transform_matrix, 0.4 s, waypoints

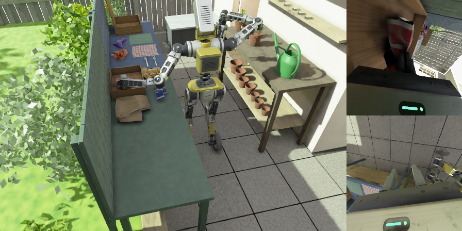R 385 -251 1135, 26 -1 -97, -91 -34 -24, 40. L 146 677 922, 89 1 -45, 45 1 89, 4. Base. Camera -1727 569 2112, 74 -12 -66, -19 -98 -3
right matrix: 0.326 -0.909 0.259 0.385 -0.941 -0.339 -0.007 -0.251 0.094 -0.241 -0.966 1.135; gripper: 0.040
left matrix: -0.015 0.453 0.892 0.146 1.000 0.011 0.011 0.677 -0.005 0.892 -0.453 0.922; gripper: 0.004
base: 0.000 0.000 0.000

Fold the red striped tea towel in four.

left matrix: -0.016 0.502 0.865 0.137 1.000 0.009 0.013 0.676 -0.001 0.865 -0.502 0.914; gripper: 0.006
